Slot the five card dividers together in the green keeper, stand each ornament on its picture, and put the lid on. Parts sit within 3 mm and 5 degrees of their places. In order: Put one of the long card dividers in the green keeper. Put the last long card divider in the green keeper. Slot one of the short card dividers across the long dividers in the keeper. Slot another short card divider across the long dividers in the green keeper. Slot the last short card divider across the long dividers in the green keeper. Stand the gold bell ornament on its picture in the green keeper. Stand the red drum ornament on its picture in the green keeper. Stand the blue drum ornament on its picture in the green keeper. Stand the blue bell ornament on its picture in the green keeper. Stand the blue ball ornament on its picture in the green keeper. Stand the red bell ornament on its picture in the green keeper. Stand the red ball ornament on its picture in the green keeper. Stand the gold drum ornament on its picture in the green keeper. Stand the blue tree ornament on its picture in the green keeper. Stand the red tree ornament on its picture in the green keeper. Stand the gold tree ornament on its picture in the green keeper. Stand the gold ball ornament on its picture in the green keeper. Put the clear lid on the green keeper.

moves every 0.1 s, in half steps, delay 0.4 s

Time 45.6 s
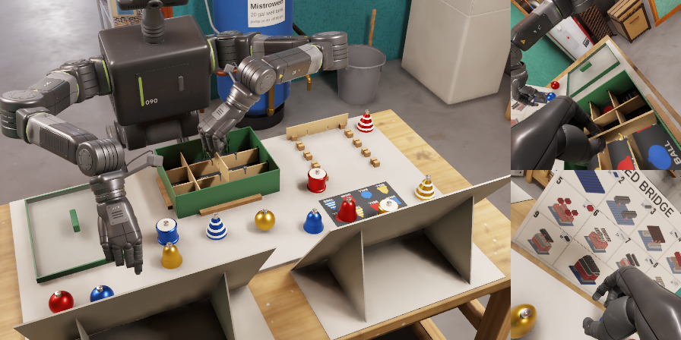C540 R441725451501600496537496407017t515525624i515569626m507543574r490541566l479539560e372685528 L477722538497600495587505549000t515461625i517448626m506455562r490458556l478458551e553689606

L499472497
L499470502
L499468504
L499472502506500502500
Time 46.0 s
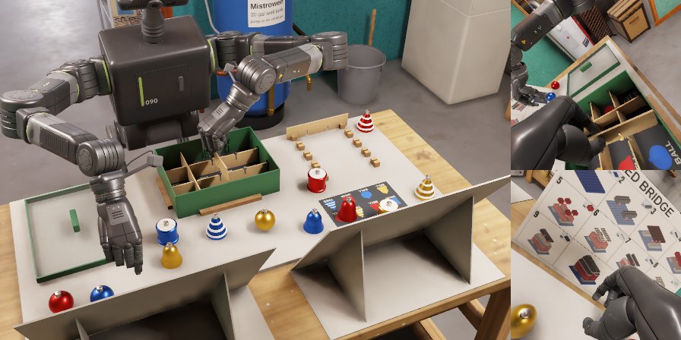C540 R442725451501600496537496407017t515525624i515569626m507543574r490541566l479539560e372685528 L477721537497600495587505549000t515460624i516447626m506455562r490457556l478458551e552688606

L501484498516502503500
L503494499520502504500
L502500501514500503500
hold
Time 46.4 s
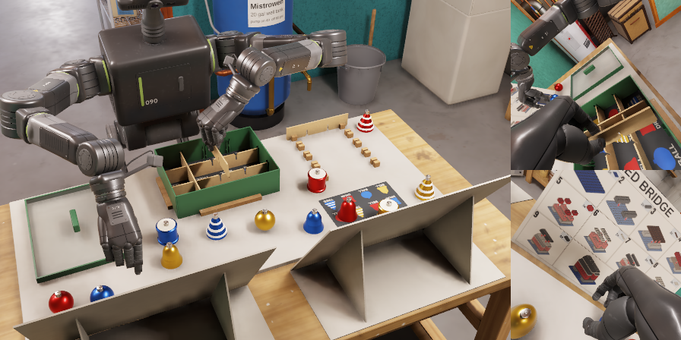C540 R441725451501600496537496407017t515525624i515569626m507543574r490541566l479539560e372685528 L477715537496600496587505549000t515460624i516447626m506455562r490457556l478458551e551686605

hold
hold
L503506505491502508500
L504514506487502515500
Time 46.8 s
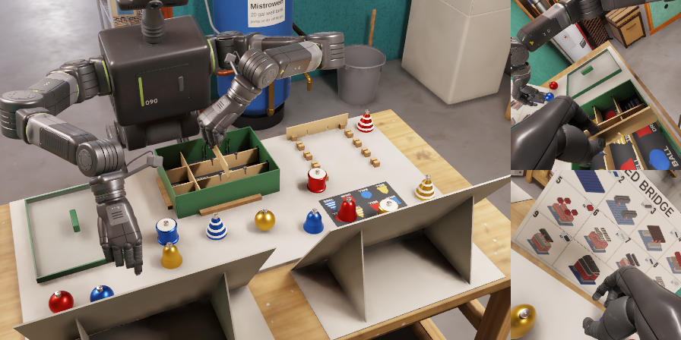C540 R442725451501600496537496407017t515525624i515569626m507543574r490541566l479539560e372685528 L477715537494600506587502549000t515460624i516447626m506455562r490457556l478458551e549686602

L504516506489502513500
L501512504
L499512504
L499512502e501500503
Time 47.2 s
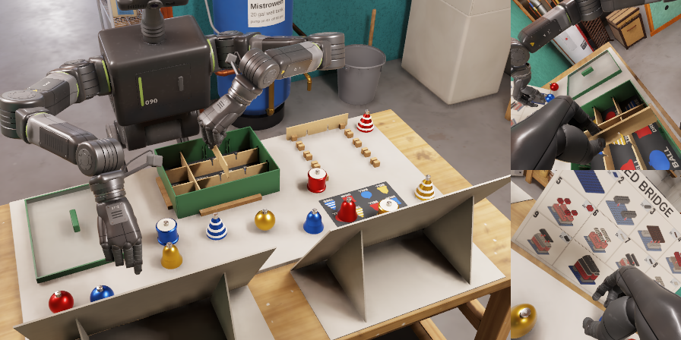C540 R441725451501600496537496407017t515525624i515569626m507543574r490541566l479539560e372685528 L477716537492600502587506548000t515460624i516447626m506455562r490457556l478458551e550687603

L500510500
L500508500
L500510500
L500510500498500499500t501491497i502511496
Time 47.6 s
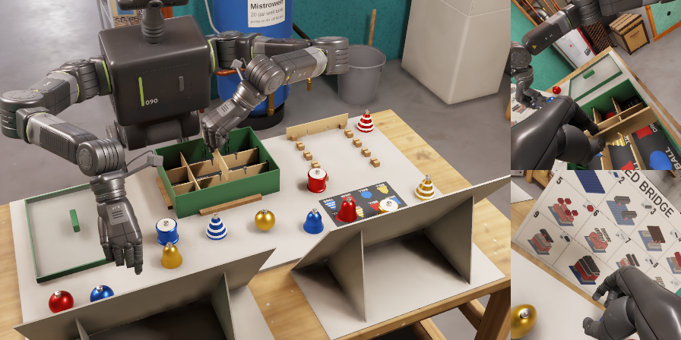C540 R441725451501600496537496407017t515525624i515569626m507543574r490541566l479539560e372685528 L478719537487599499587511547000t515460624i516447626m506455562r490457556l478458551e553692606

L499510504494500498500
L498510506491500497500
L498506506492500497500
hold
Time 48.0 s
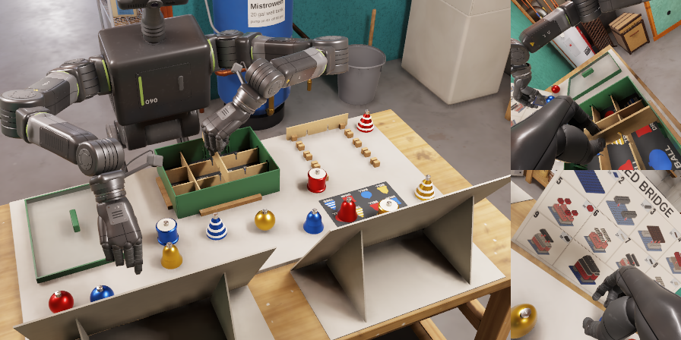C540 R441725451501600496537496407017t515525624i515569626m507543574r490541566l479539560e372685528 L478721537487599499587512547000t516460624i516448626m506455562r490457556l478458551e553692606

hold
L499506502498500499500
L499512502496498499500
L499514502
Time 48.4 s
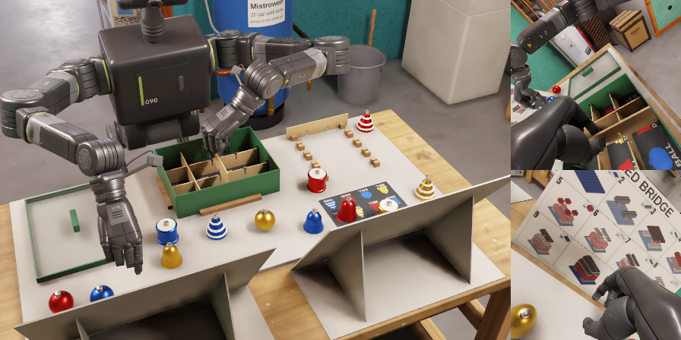C540 R441725451501600496537496407017t515525624i515569626m507543574r490541566l479539560e372685528 L477722538489599495588512547000t515461624i517448626m506455562r490457556l478458551e554692607

L501514503
L499514502
L499512502
L500508500
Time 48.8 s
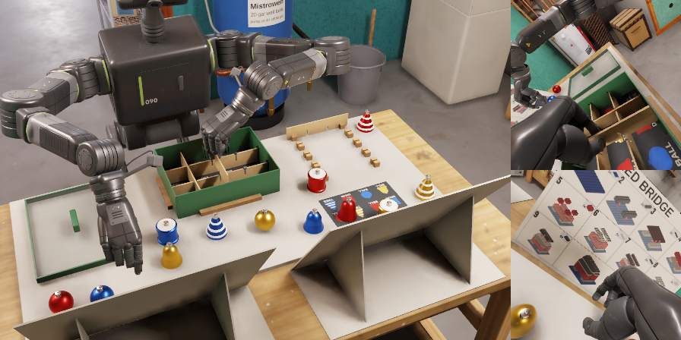C540 R441725451501600496537496407017t515525624i515569626m507543574r490541566l479539560e372685528 L477724538490599493587512547000t515461624i517448626m506455562r490457556l478458551e554693608

hold
hold
hold
L501512498503498503500
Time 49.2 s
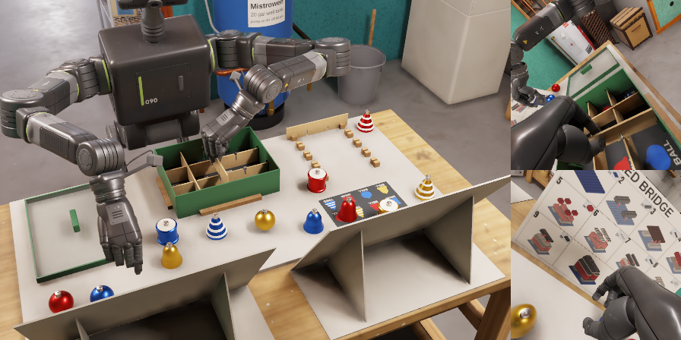C540 R441725451501600496537496407017t515525624i515569626m507543574r490541566l479539560e372685528 L477726538490599493587513547000t515461624i517448626m506455562r490457556l478458551e555694608

L501524498506498506500
L501532498506498506500
L501530498
L500530500
L500528500
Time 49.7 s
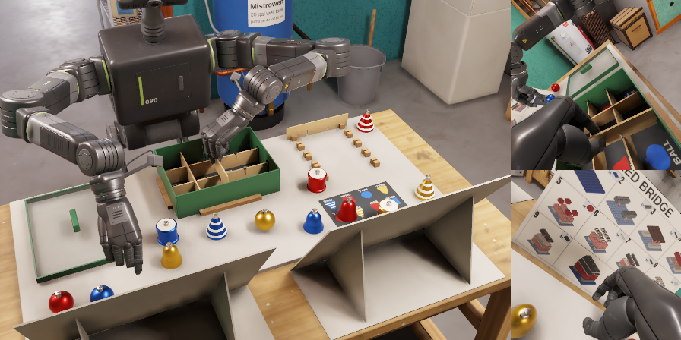C540 R441725451501600496537496407017t515525624i515569626m507543574r490541566l479539560e372685528 L477728538488599494587513548000t515461624i517448626m506455562r490457556l478458551e555696608

L500522500e502506501
L500514500
L500508500
hold
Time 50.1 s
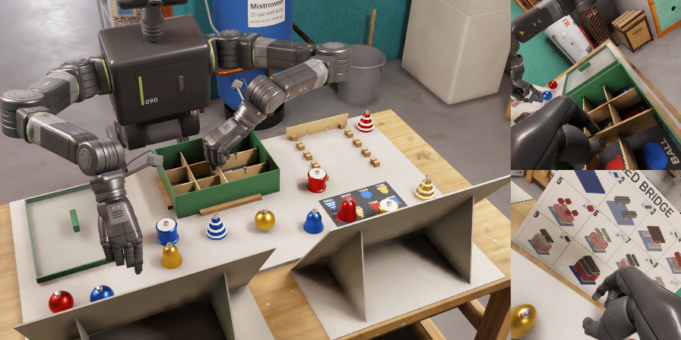C540 R442725451501600496537496407017t515525624i515569626m507543574r490541566l479539560e372685528 L478733537486599496586514549000t515461624i517448626m506455562r490457556l478458551e555698608

hold
hold
Lt500495499i501505499
L498500499t500499500i500501500
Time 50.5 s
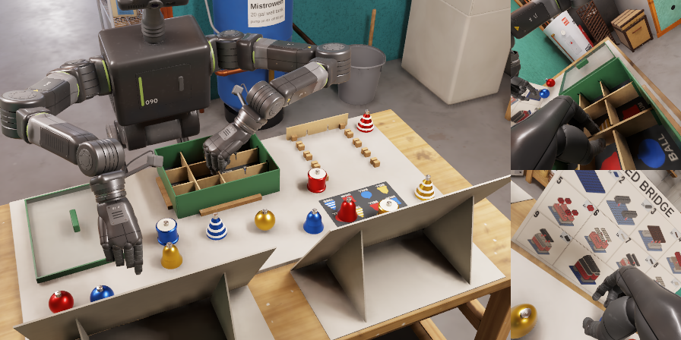C540 R442725451501600496537496407017t515525624i515569626m507543574r490541566l479539560e372685528 L478736537486599496586514549000t516461624i517448626m506455562r490457556l478458551e556699608

Lt500501500i500499500
Lt500501500i500498500
L499498502t500502500i500497500
L499494502t500502499i499495500
L499480504t500508499i498485499m500501504r500501502l501502502
L499462504t500514499i498477497m500502507r500502506l500501503
L501434504500498500500t500510500i499484498m500501508r500501505l501502505
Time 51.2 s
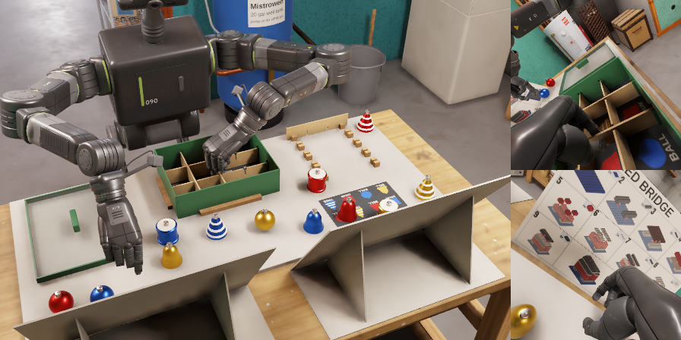C540 R442725451501600496537496407017t515525624i515569626m507543574r490541566l479539560e372685528 L478736537486599496586514549000t515464625i517448626m506455562r490457556l478458551e556699608

L508416509500494500500t500504500i499493500l500501504e496458507
L530424525501482498500i500501501m500500505r500500502
L554450545501468498500m500500502r500500502l500500502
L568476556503460499500m500500502r500500502
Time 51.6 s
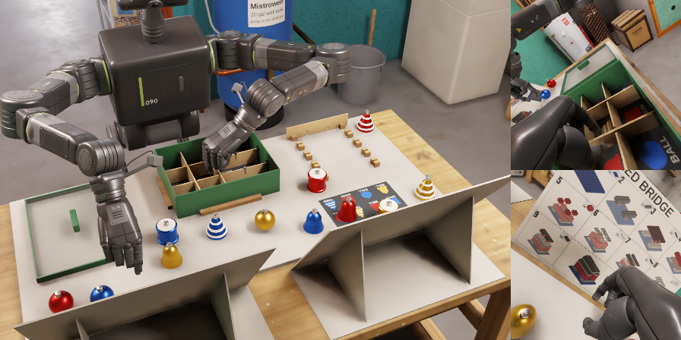C540 R441725451501600496537496407017t515525624i515569626m507543574r490541566l479539560e372685528 L478732537486599496586514549015t515474624i515432624m506457568r490459560l478459554e555697608

L570488557503460499500m500500502r500500502l501500502
L567494554503460499500
L561496550503460499500e518498586
L558496547503460497500r500501501e514500578
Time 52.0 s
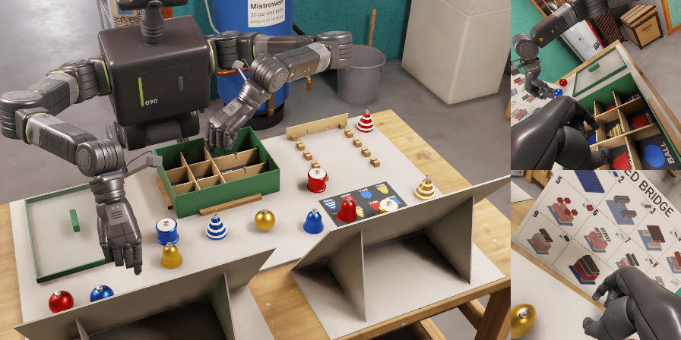C540 R441725451501600496537496407017t515525624i515569626m507543574r490541566l479539560e372685528 L483720541488599495580513558017t515475624i515430625m506457573r490459563l478460557e558691615

L556496546503460497500
L556498546503460497500r500501501
L558498547503460499500
L558498547503460499500
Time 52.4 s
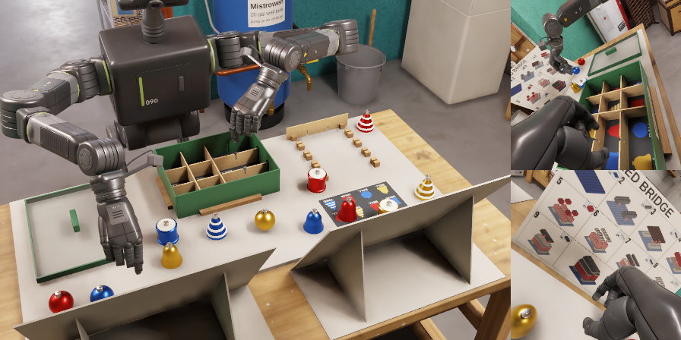C540 R442725451501600496537496407017t515525624i515569626m507543574r490541566l479539560e372685528 L498718553490599493558512581017t515475624i515430625m506457574r490459565l479460559e564691637

L556498546503460499500
L554498545503460497500
L554498545503460497500
L556498546503460497500
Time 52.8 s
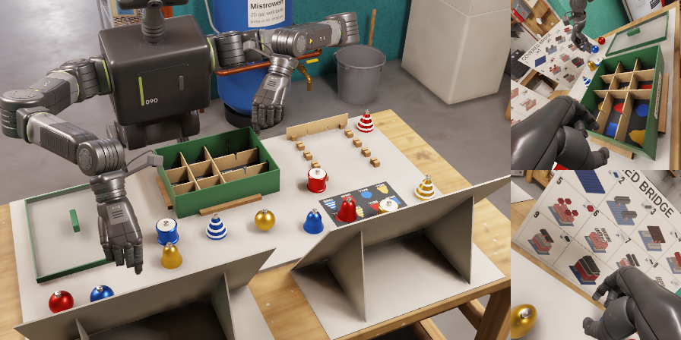C540 R442725451501600496537496407017t515525624i515569626m507543574r490541566l479539560e372685528 L510718562493599492534510593017t515475624i515430625m506457574r490460566l479460559e565695651

L558498549503460497500
L560500549503458497500
L560502549503460499500
L561506550503460499500
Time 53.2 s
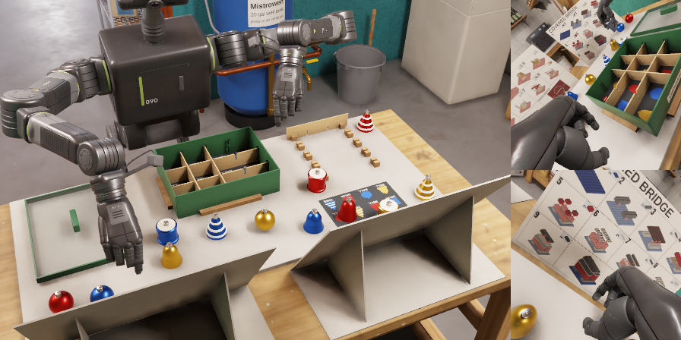C540 R442725451501600496537496407017t515525624i515569626m507543574r490541566l479539560e372685528 L521718570496600493507508599017t515475624i515430625m506457574r490460566l479460559e565699662

L561512550503460497500
L556522546505462497500
L548530539504468499500
L531532527503478499500
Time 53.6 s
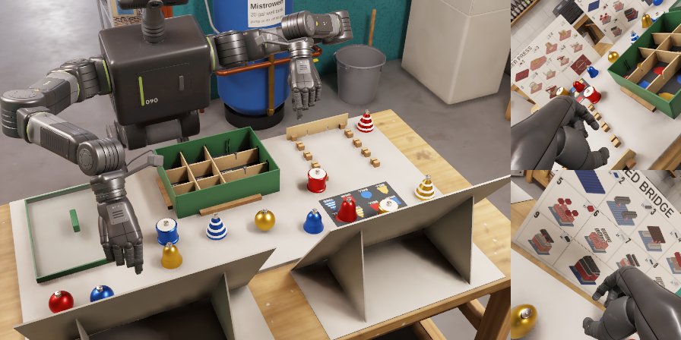C540 R442725451501600496537496407017t515525624i515569626m507543574r490541566l479539560e372685528 L532719579499600493483506598017t515475624i515430625m506457574r490460566l479460559e563703670

L513528513501488498500
L501516504e498508506
Le501506498
hold
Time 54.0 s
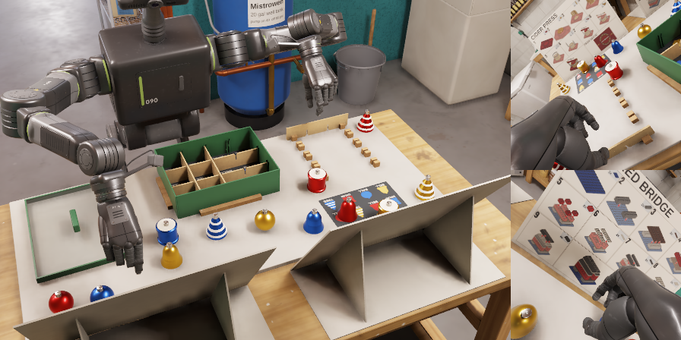C540 R442725451501600496537496407017t515525624i515569626m507543574r490541566l479539560e372685528 L544723588501600496458504591017t515475624i515430625m506457574r490460566l479460559e560709679

hold
hold
hold
hold
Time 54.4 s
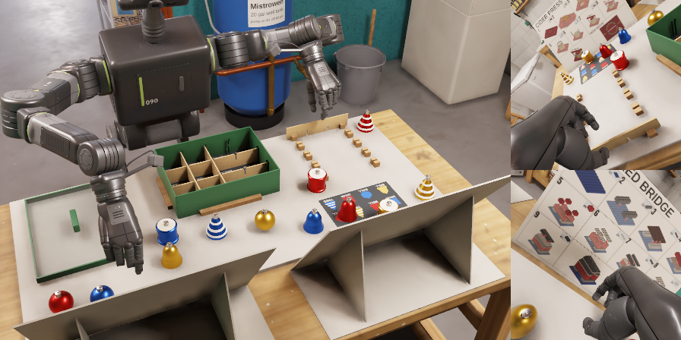C540 R442725451501600496537496407017t515525624i515569626m507543574r490541566l479539560e372686528 L546727589502600496454504588017t515475624i515430625m506457574r490460566l479460559e559711681

L498498499
hold
hold
hold
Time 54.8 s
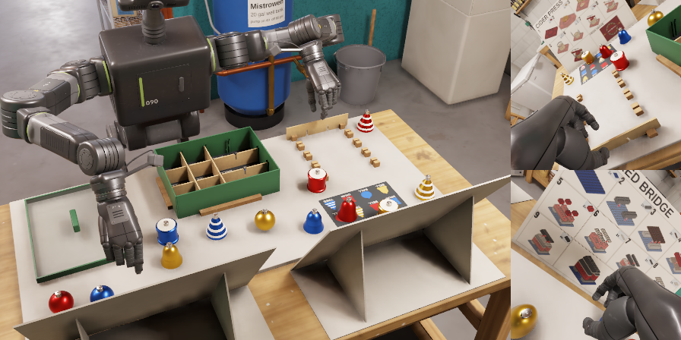C540 R442725451501600496537496407017t515525624i515569626m507543574r490541566l479539560e372686528 L546727589502600496454505589017t515475624i515430625m506457574r490460566l479460559e559711681

L497512501500498500500t500497500i500503500
L497528501
L497536503t500497500i500503500
L497534503t500497500i500503500
L497528501i500503500
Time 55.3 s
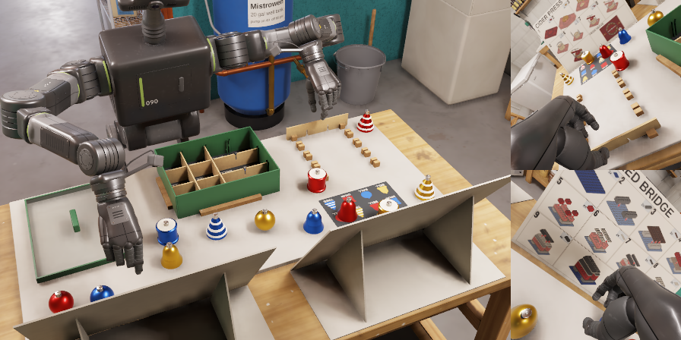C540 R442725451501600496537496407017t515525624i515569626m507543574r490541566l479539560e372686528 L546728589502600496453504588016t515475624i515430625m506457574r490460566l479460559e559711681

L497522501t500497500i500504500
L497512501
Lt500497500i500504500
Li500504500
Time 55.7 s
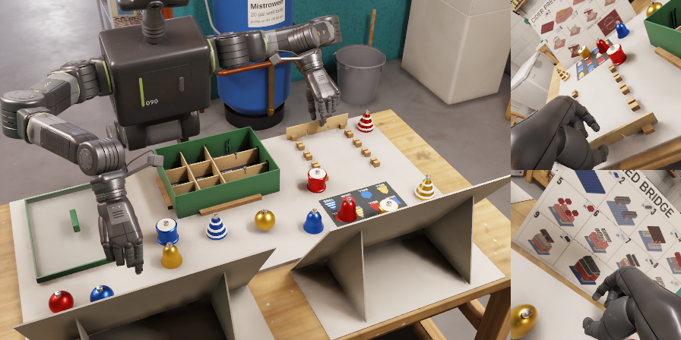C540 R442725451501600496537496407017t515525624i515569626m507543574r490541566l479539560e372686528 L546735589502600496453504588011t516471624i516434625m506457574r490460566l479460559e558713684

Lt499497500i500504500
Li500504500
Lt499497500i500504500
Lt500497500i500504500
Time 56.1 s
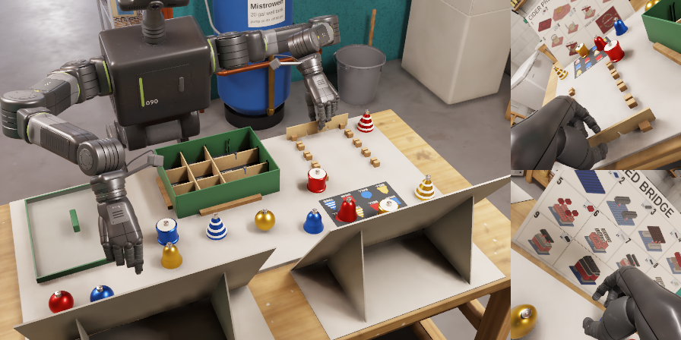C540 R442725451501600496537496407017t515525624i515569626m507543574r490541566l479539560e372686528 L545737589502600496453504588006t516468624i516438625m506457574r490460566l479460559e557713685

L497494501t500497500i500504500
L497480501t500497500i500505500
L498460499501502498500t500497500i501505500
L495438496500514500500t500497501
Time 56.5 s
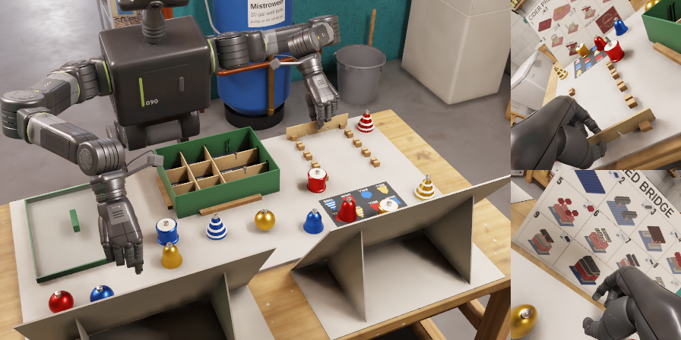C540 R442725451501600496537496407017t515525624i515569626m507543574r490541566l479539560e372686528 L546737589502600496453504588000t515465624i516443625m506457575r490460566l479460559e557713685

L490424492500526500500t500499500
L478422484500536500500t501495498i501506498m500500498r500500499l500500499
L468426477500542500500t501492496i501509496m500500497r500500497l500500497
L458440467501544503500m500500497
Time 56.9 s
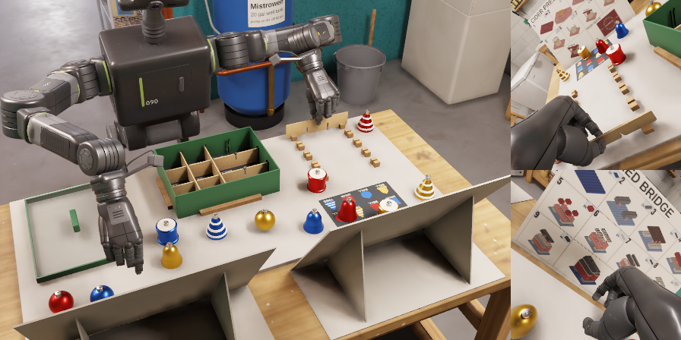C540 R442725451501600496537496407017t515525624i515569626m507543574r490541566l479539560e372686528 L546732589502600496454504589000t515463624i516447626m506457575r490460566l479460559e558712684

L452454461501542503500t501491497i501509497m500500497r500500497e517462449
L447468457499542502500m500500497r500500497l501499498e510460451
L446476455499542502500m500500497l501499498e509460453
L447488457499542502500m500500497r500500497l501499498e506468451
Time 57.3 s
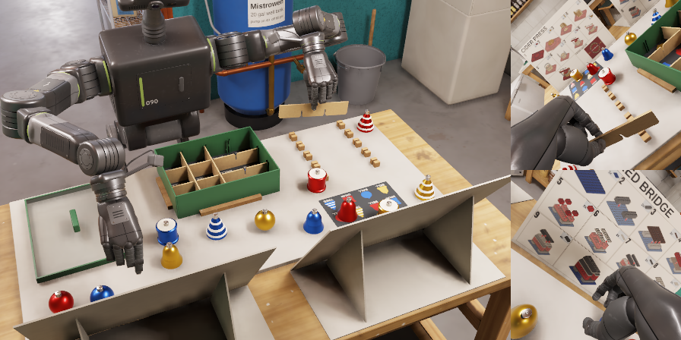C540 R442725451501600496537496407017t515525624i515569626m507543574r490541566l479539560e372686528 L541718586501600496477504597000t515462624i517449625m506457572r490460564l479460557e561708677

L446492455500542500500m500500497l500500498e507470447
L447494455500542500500m500500497r500499497l500500498e505470447
L446494455499542502500e504472444
L445496456499542502500m500500497r500499498l500499498
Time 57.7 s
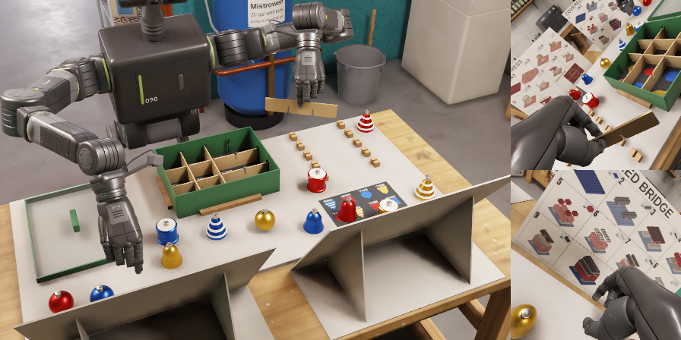C540 R442725452501600496537496407017t515525624i515569626m507543574r490541566l479539560e372685528 L530712576498600497510503599000t515462624i517449626m506457568r490460560l479459554e564699665

L445500456499542502500
L446498455499542502500
L446498455499542502500m500498499r500499499
L444498454499542502500
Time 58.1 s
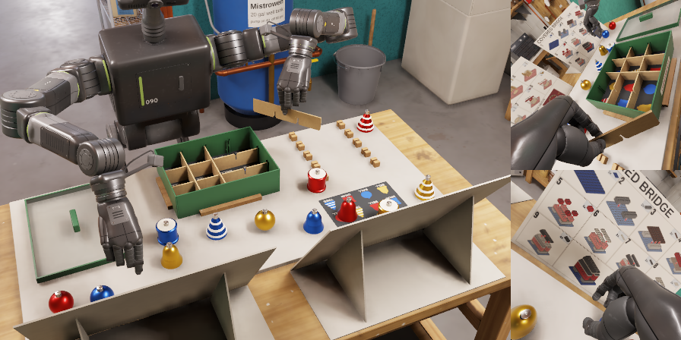C540 R442725451501600496537496407017t515525624i515569626m507543574r490541566l479539560e372685528 L520712567497600498538503593000t515462624i517449626m506457565r490459558l479459552e565693653

L442498453499542502500
L440500451499542502500r499498499e482484416
L439500450500542500500
L440502451500540500500
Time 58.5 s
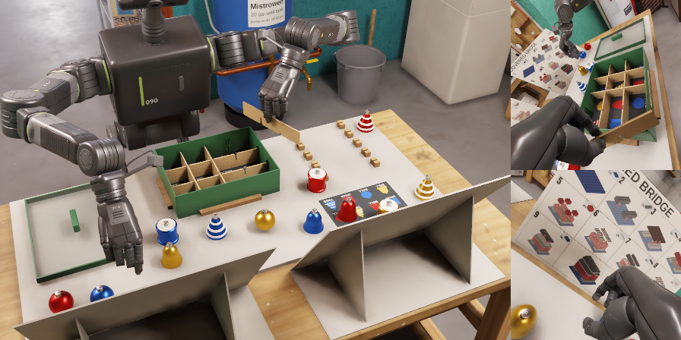C540 R442725451501600496537496407017t515525624i515569626m507543574r490541566l479539560e372685528 L509712558496600499562503578000t515462624i517449626m506455563r490458556l478458551e564690639

L445504456500534500500
L462510468501522503500
L476514484499514502500
L491510495
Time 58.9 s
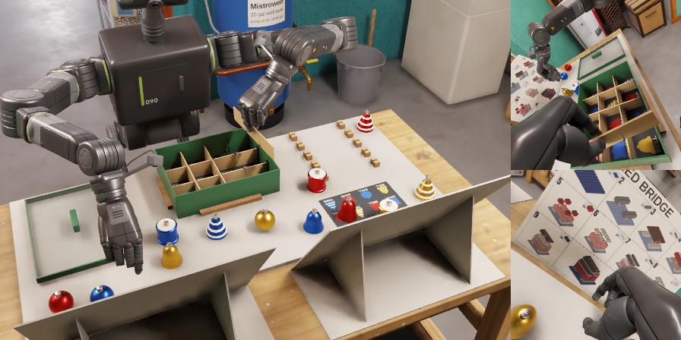C540 R442725451501600496537496407017t515525624i515569626m507543574r490541566l479539560e372685528 L497712548495600501582503557000t515462624i517449626m506455563r490457556l478458551e559687622

hold
L499498502
hold
hold
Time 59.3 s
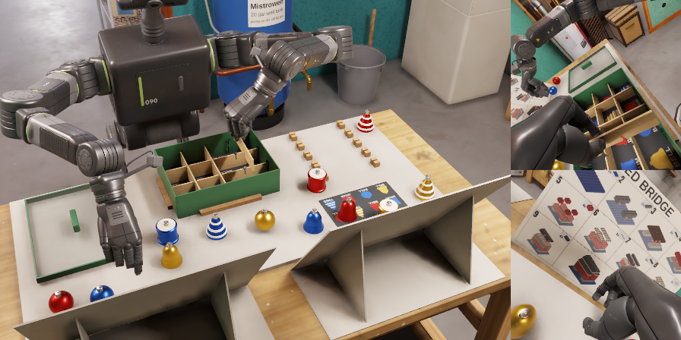C540 R441725451501600496537496407017t515525624i515569626m507543574r490541566l479539560e372685528 L492715543494600502588504547000t515462624i517449626m506455563r490457556l478458551e557688614

L501502504496496507500
L502506507490492511500
L504510508491494510500
L503510505496498505500
L499510502
L498510499e500498500
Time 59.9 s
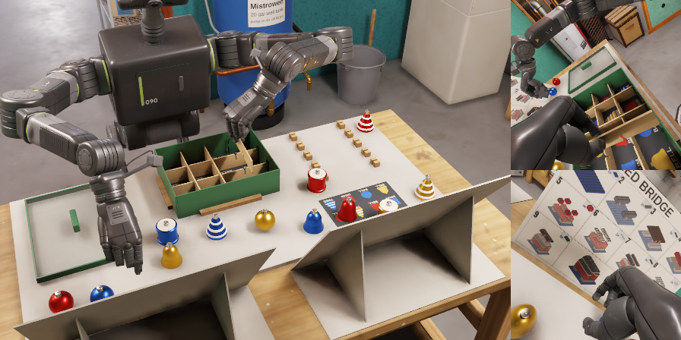C540 R441725451501600496537496407017t515525624i515569626m507543574r490541566l479539560e372685528 L492715543492600500587507549000t515462624i517449626m506455563r490457556l478458551e558690617

L498510499
L500510500
L500508500
L500510500498500499500
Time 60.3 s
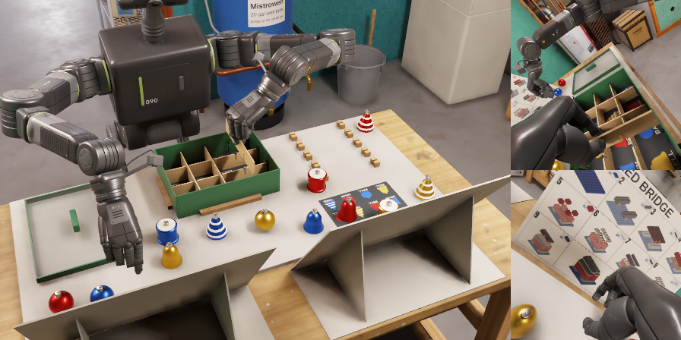C540 R442725451501600496537496407017t515525624i515569626m507543574r490541566l479539560e372685528 L492717543488599497586512550000t515462624i517449626m506455563r490457556l478458551e559692618

L499512504494500498500
L497512508491500497500
hold
hold
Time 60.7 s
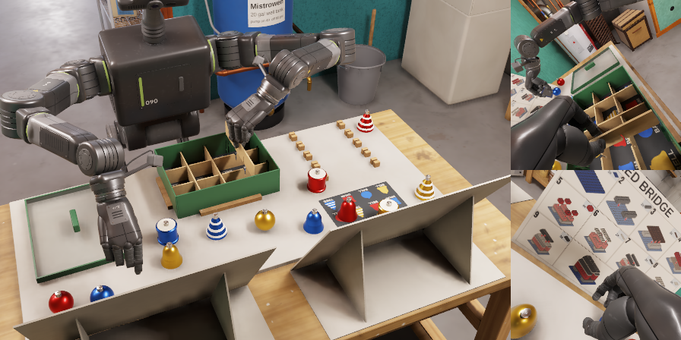C540 R442725451501600496537496407017t515525624i515569626m507543574r490541566l479539560e372685528 L492719543488599497586512550000t515462624i517449626m506455563r490457556l478458551e559692618

hold
L499504502499500497500
L499510502499500496500
L499514502
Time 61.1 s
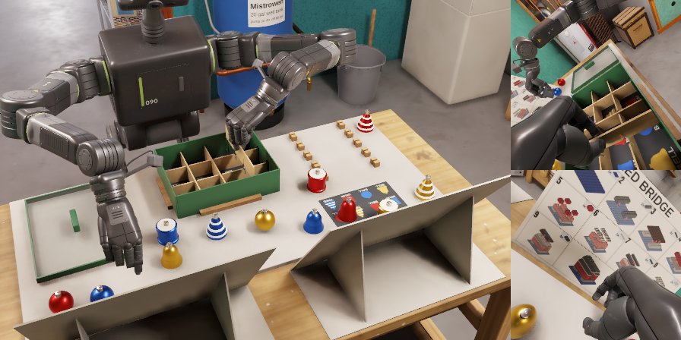C540 R442725451501600496537496407017t515525624i515569626m507543574r490541566l479539560e372685528 L492721544490599493586513549000t515462624i517449626m506455563r490457556l478458551e560693620

L500514500
L500512500498500499500
L500512500
L500508500
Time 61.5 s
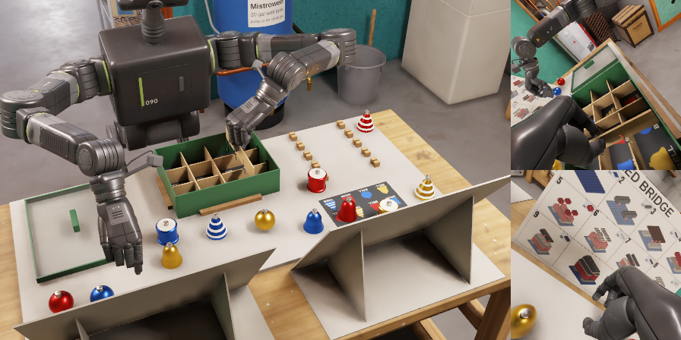C540 R442725451501600496537496407017t515525624i515569626m507543574r490541566l479539560e372685528 L492723544491599492586511549000t515462624i517449626m506455563r490457556l478458551e560693620

hold
hold
hold
hold
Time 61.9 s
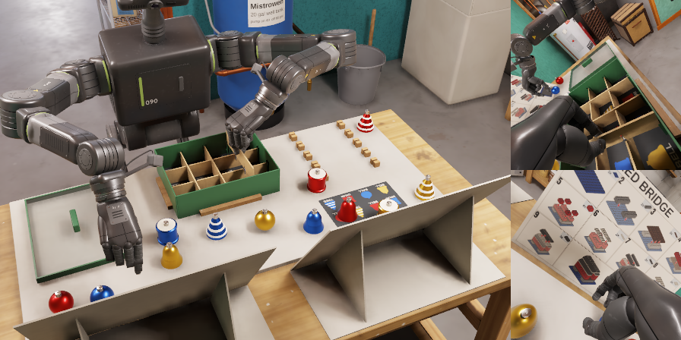C540 R442725451501600496537496407017t515525624i515569626m507543574r490541566l479539560e372685528 L492725544492599492586511549000t515462624i517449626m506455563r490457556l478458551e561694620

L501510498503500505500
L501520496506500508500
L503530497
L501530498503500503500
L501530498
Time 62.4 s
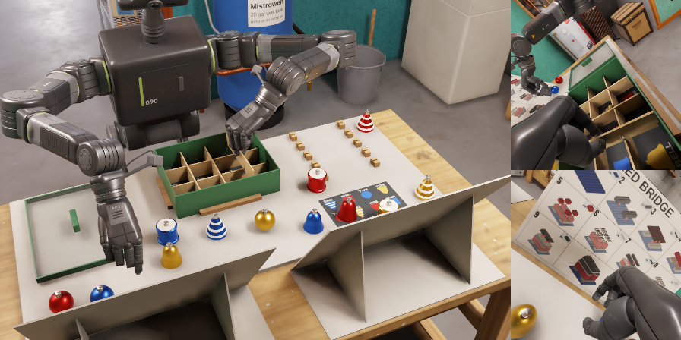C540 R442725451501600496537496407017t515525624i515569626m507543574r490541566l479539560e372685528 L492726544492599492586511549000t515462624i517449626m506455563r490457556l478458551e561695620

L500528500
L500522500
L498514499
L498508499
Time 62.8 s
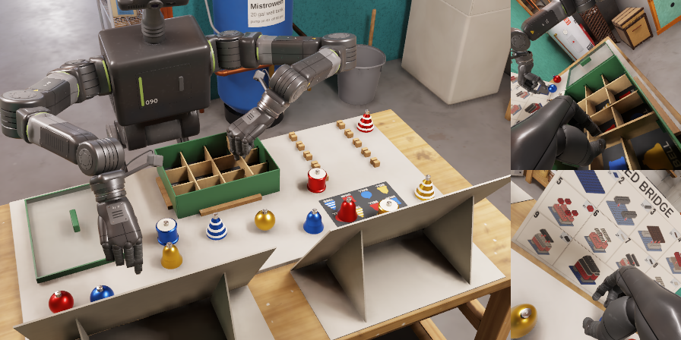C540 R442725451501600496537496407017t515525624i515569626m507543574r490541566l479539560e372685528 L492730543488599495586513549000t515462624i517449626m506455563r490457556l478458551e561698620

hold
hold
hold
L501502498503502505500
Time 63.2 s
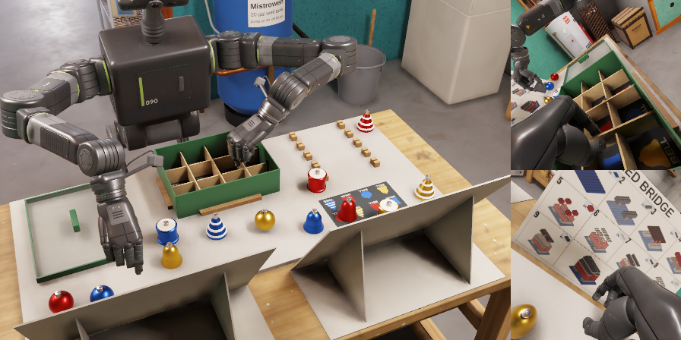C540 R442725451501600496537496407017t515525624i515569626m507543574r490541566l479539560e372685528 L492734543488599495586513549000t515462624i517449625m506455563r490457556l478458551e561700620

L503502497505504510500
L503502497505504510500e499508496
hold
hold
hold
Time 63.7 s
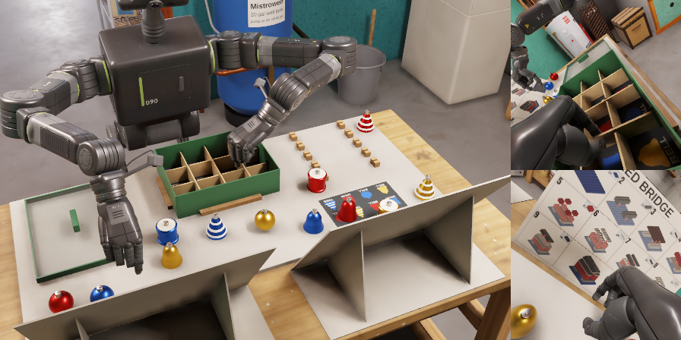C540 R442725451501600496537496407017t515525624i515569626m507543574r490541566l479539560e372685528 L493735543486599497586514549000t515462624i517449625m506455563r490457556l478458551e561701620

R507490511500498500500 Lt501495499i501504499
R517484525500494500500 L500498500t501500500i500501500
R537482548500488500500 Lt500501500i500499500
R550488565500482500500 Lt500502500i500498500
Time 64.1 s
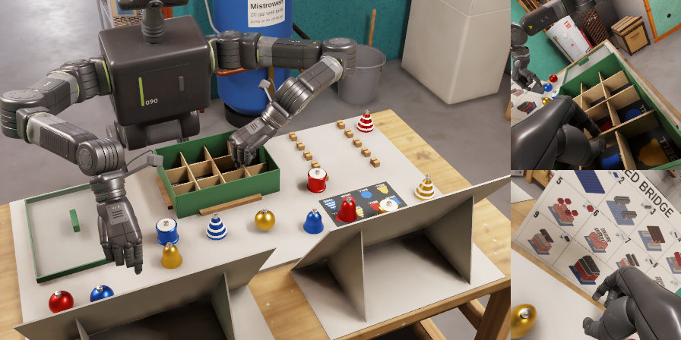C540 R441725451501600496537496407017t515525624i515569626m507543574r490541566l479539560e372685528 L493735543482598499586516548000t516462624i517449625m506455563r490457556l478458551e561701619

R558496574500480500500 Lt499502500i499497500
R553502568500482500500 L499496502t499502499i499496500
R536508550500486500500 L499482502t499508500i498485499m500501504r500502504l500501503
R520512528501492498500 L500462500t500513500i498473498m500502507r500501503
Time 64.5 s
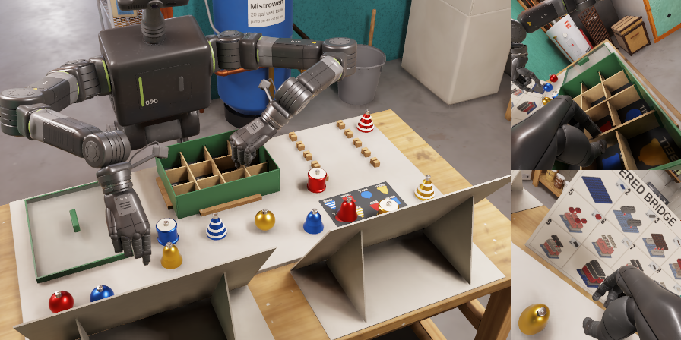C540 R446723457501600496542496409017t515525624i515569626m507543574r490541566l479539560e372684528 L493735543482598498586516548000t516464624i517449626m506455563r490457556l478458551e561701619

R506510513 L503434499501496498500t500517500i499475497m500503505r500502507l501502506
R501504504 L509420497503490497500t500514500i500485499m500500502r500500504e492458497
L528432492508478494500t500507500i500496501m500500505r500500504l500500503
L549458487511470491500t500502500m500499505r500500502l500500502
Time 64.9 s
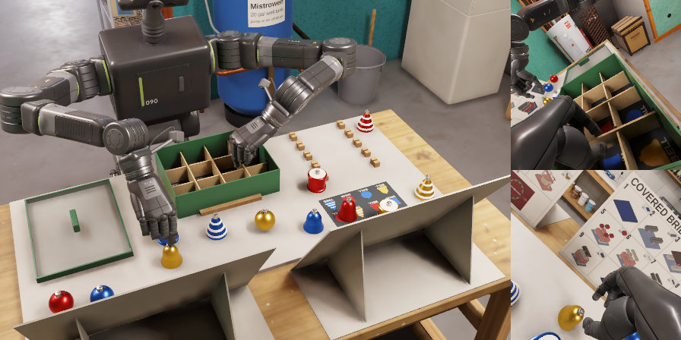C540 R456724469502600496552496415017t515525624i515569626m507543574r490541566l479539560e372683528 L493732543482598498586516548011t515472624i515437625m506456567r490458558l478459553e561700619

L561480482512464489500i500501501r500500502
L562488478512462489500t500499500m500500502
L557492481512462489500m500500501r500501501l501500501
L554494482512462489500r500501501
